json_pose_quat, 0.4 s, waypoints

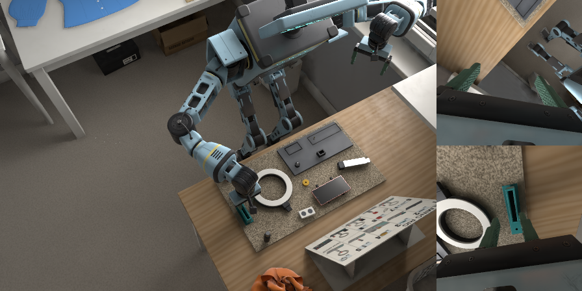R 541 -439 847, 0 1 -100, 4 -100 -1, 39. L 343 239 1040, 0 0 -100, -86 -50 0, 110. Base. Camera 1039 -736 2267, -47 20 -86, 47 88 -5
{"right": {"position": [0.541, -0.439, 0.847], "rotation": [0.005, -1.000, -0.022, 0.000], "gripper": 0.039}, "left": {"position": [0.343, 0.239, 1.040], "rotation": [0.001, -0.867, 0.499, -0.002], "gripper": 0.110}, "base": [0.000, 0.000, 0.000]}

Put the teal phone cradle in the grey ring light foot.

{"right": {"position": [0.542, -0.440, 0.835], "rotation": [0.003, -1.000, 0.000, -0.005]}}
